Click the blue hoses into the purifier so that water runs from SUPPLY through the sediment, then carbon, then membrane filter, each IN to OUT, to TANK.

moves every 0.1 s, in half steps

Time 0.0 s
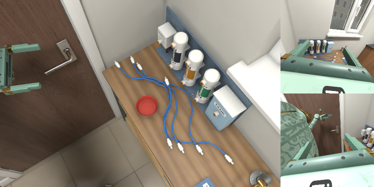C567 R494651215439506579579498561110e495697131 L421651331598507516516504401110e343688267

hold
B502500500
B507500500
B515500500
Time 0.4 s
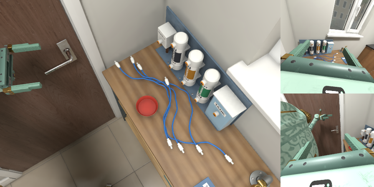C567 R495651216439506579579498561110e496697131 L422651332598507516516504401110e344688268

B522500500
B527500500
B531500500
B534500500
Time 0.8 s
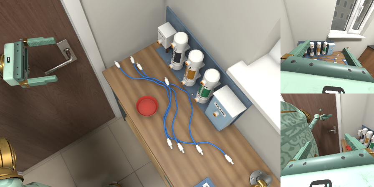C567 R506651221439506579579498561110e505697136 L433651337598507516516504401110e353688273

B535500500
B534500500
B530499500
B526499500
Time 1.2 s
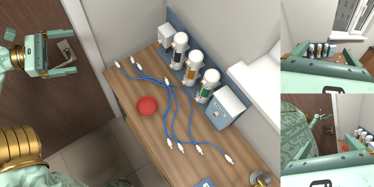C567 R518652227439506579579498562110e518697142 L446652343598507516516504401110e366688279

B520500500
B514500500
L497500500
hold
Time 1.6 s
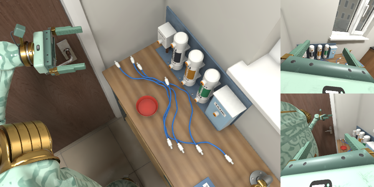C567 R523652229439506579579498562110e524697144 L450652345598507516516504401110e372688281

hold
hold
hold
hold
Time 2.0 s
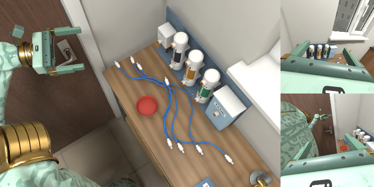C567 R522652229439506579579498561110e523697144 L450651345598507516516504401110e371688281

hold
hold
L519518507499502501460
L538540515497504506460
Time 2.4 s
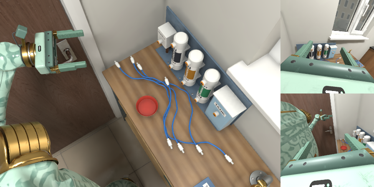C567 R522651228439506579579498561110e523697144 L452654345599508515515504401077e372688282

L556558523493512513460
L564566526490518519470
L563570524488522524500
L560568522488524527500
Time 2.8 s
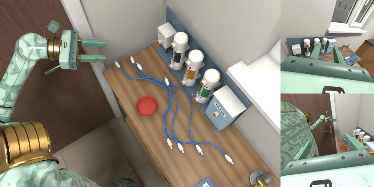C567 R522651229439506579579498561110e523697144 L465668350597522500501498400040e373685294

L558566517489526528500
L560566519492526528500
L564570517492526528500
L570574517493526527500
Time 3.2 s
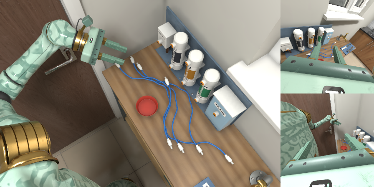C567 R522651229439506579579498561110e523697144 L479682354589540480483490402040e377677313

L572578517496524524500
L575578517498522523500
L575576517497516517500e575478567
L573572520499510513500e580498549
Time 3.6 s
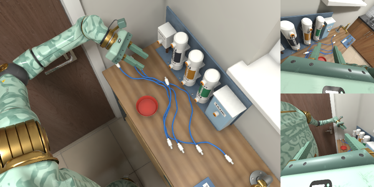C567 R522652229439506579579498561110e523697144 L494699357579552466470484406040e391669331

L563560519502506507500
L548546516
L527524507501500501500
L510508501
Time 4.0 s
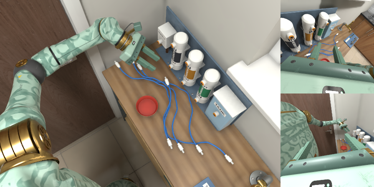C567 R522651229439506579579498561110e523697144 L502707360576554465468484407040e403672335

hold
hold
hold
L501498499e496478510
Le492450523
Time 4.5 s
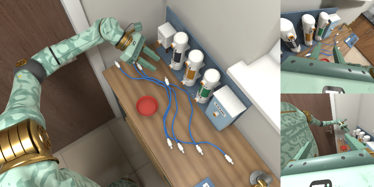C567 R522651229439506579579498561110e523697144 L503707360576554465469484406040e403670336

Le493440527
L499500499499500499500e495442523
Le502446521
L500500500e506450520
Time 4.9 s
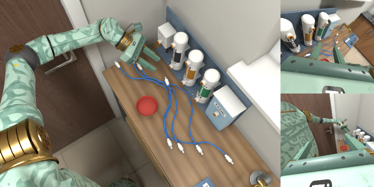C567 R522651229439506579579498561110e523697144 L502707360577554465469484406040e402658341

Le507456515
Le507464513
Le509468511
Le510476510
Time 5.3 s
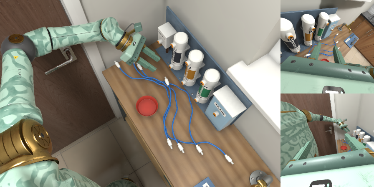C567 R522652229439506579579498561110e523697144 L502707360577554465469484406040e403650344

Le507476507
L500500497
L500500497e509484505
L499502499499500501500e509482505
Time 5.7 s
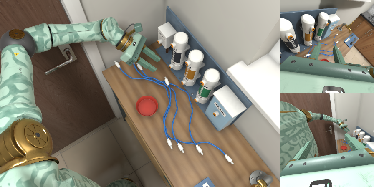C567 R522651229439506579579498561110e523697144 L503707360577554465468484406040e405646345

Le509484505
hold
Le503486503
L500500497
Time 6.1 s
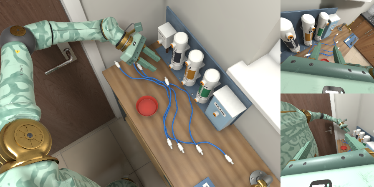C567 R522652229439506579579498561110e523697144 L502707360577554465469483406040e406644345

Le507484504
hold
Le509484505
hold
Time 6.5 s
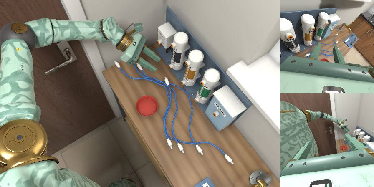C567 R522652229439506579579498561110e523697144 L502707360577554465469483406040e408641346

hold
hold
hold
L499500499
R500508500e505500486 L500508500e499510499
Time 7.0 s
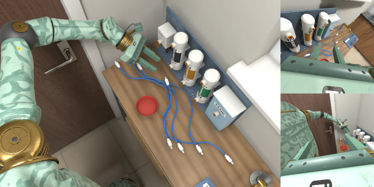C567 R522651229439506579579498561110e523697144 L502707360577554465469484406040e408640346

R500520500e514504471 L500520500e496526499
R501534499e516514466 L499536499e496544499
R501546499e514522466 L500546500e497550500
R501556501e509528467 L500556500e501554501
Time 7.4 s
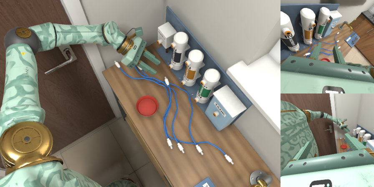C567 R522658229439506579579498561110e526699138 L502714360576554465469483407040e407648346

R500550500e508532477 L500550500500500500500e501550501
R500542500e510532484 L500544500e499546501
R500540500e510532487 L499538501e499542501
R500542500e508532489 L499540499e499540501
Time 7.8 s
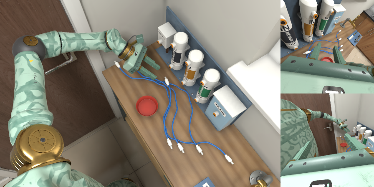C567 R523669229439506579579498561110e528706134 L503724360576554465469483407040e408658346

R499540499e508534489 L500540500e499540501
R499540499e510534490 L500540500e499540501
R500540500e511534488 L500540500e499540501
R500542500e511534488 L500540500e500540503
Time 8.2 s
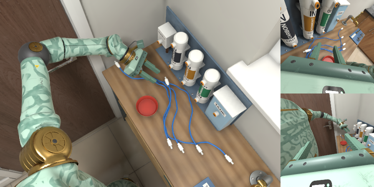C567 R523677229439506579579498561110e530713131 L503733360576554465469483406040e408666347

R499544499e510534487 L499542499e500540503
R499538499e512530487 L499536499e499536501
R499526499e517526491 L499526499e496528501
Re514510491
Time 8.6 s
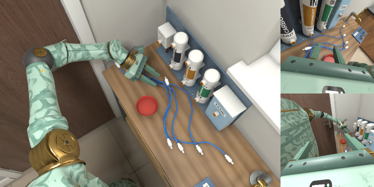C567 R523685229439506579579498561110e532719129 L502741360576554465469483407040e407674347

hold
R497498497
hold
R500502500
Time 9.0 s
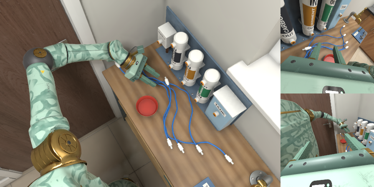C567 R522685228439506579579498561110e533719128 L502741360577554465469483407040e407674347

L500500500500500500518
L503498500501492499500
L506496503501482499500
L510494504503472500500
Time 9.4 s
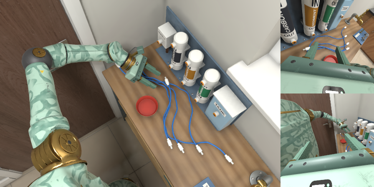C567 R522685229439506579579498562110e533719128 L503741360579554470474484405058e406673347

L513494507503466500500
L516496507503462500500
L514498508503460500500
L510500507500468500500
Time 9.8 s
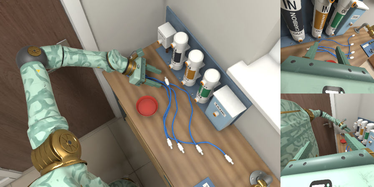C567 R522685229439506579579498562110e533719128 L506740362584554493500486401058e404669346

L506500506500480500500
L504500504503486500500
L503500503503488500500
L503500503501488501500
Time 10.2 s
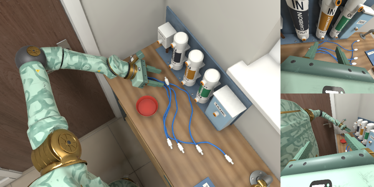C567 R522685229439506579579498562110e533719128 L507740363584554504512487402058e403669346

L503500503500488500500
Re501500501 L503502503500486500500e494512497
L504502504503480500500
L509502505503476500500
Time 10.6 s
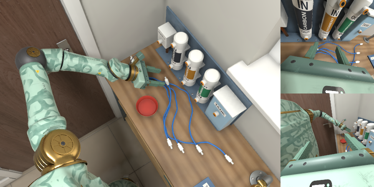C567 R522685229439506579579498562110e533719128 L508740364583554513523488403058e403671346

L509502506503474500500
L507506507501470501500
L507506510501464501500
L507508510501460501500
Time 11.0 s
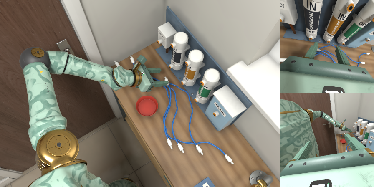C567 R522685229439506579579498561110e533719128 L510741365578554531543489411058e406673347

L507510510503460503500
L507512510503460503500e547514515
L506512511503460503500
L507510513503460503500
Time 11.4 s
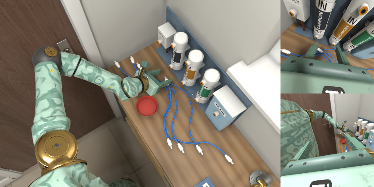C567 R522685229439506579579498561110e533719128 L512743368565554553567491426058e415676349

L504518510501460504500
L504518510501460504500
L504516510501460504500
L503516508500460506500
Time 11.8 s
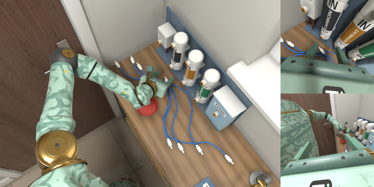C567 R522685229439506579579498561110e533719128 L513747370546555569585493448058e427681351

L503518508500458506500
L503520508501458504500
L503522508501460504500
L502524507500460506500
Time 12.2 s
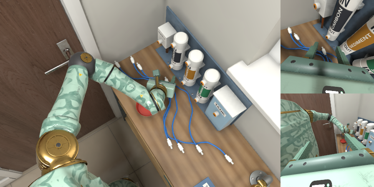C567 R522685229439506579579498561110e533719128 L514751372523556580597496476058e441687350

L503524506499460504500e565524485
L503530506499460504500
L503532508499460504500
L502536507497462503500
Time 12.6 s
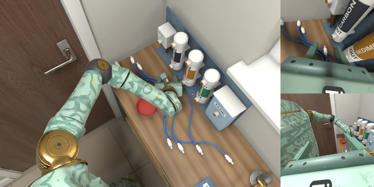C567 R522685229439506579579498561110e533720128 L515757373497557582600499504058e454693346

L500540506497464503500
L501542504499472501500
L500538503499482501500
L500524503500490500500
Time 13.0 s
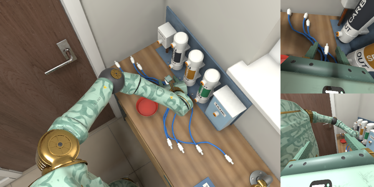C567 R522685229439506579579498561110e533720128 L515765374480558579597500525058e463699340

hold
hold
hold
hold
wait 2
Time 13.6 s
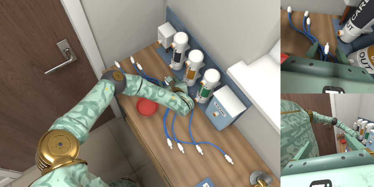C567 R522685229439506579579498561110e533720128 L515767375478558579596500527058e464700339

L499500501500500500466
L497504506
L499506510500498500500
L502508507
